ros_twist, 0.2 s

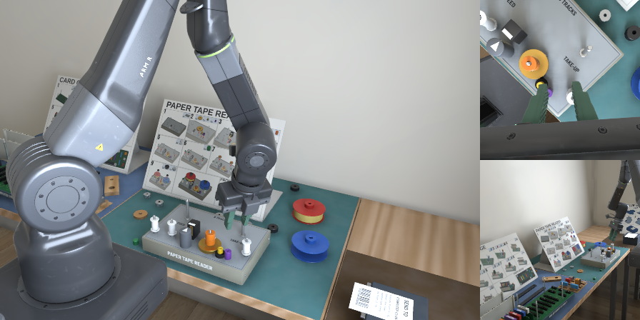R 379 -169 877, 20 24 -95, 77 -64 0, 31. Base. Camera -298 -470 1389, 82 36 -43, 42 -91 4

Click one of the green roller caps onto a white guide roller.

twist: {linear: {x: -0.032, y: 0.250, z: 0.049}, angular: {x: -0.32, y: 0.29, z: 0.15}}
gripper: {position: 0.031}
cmd_vel: {linear: {x: 0.000, y: 0.000}, angular: {z: 0.00}}
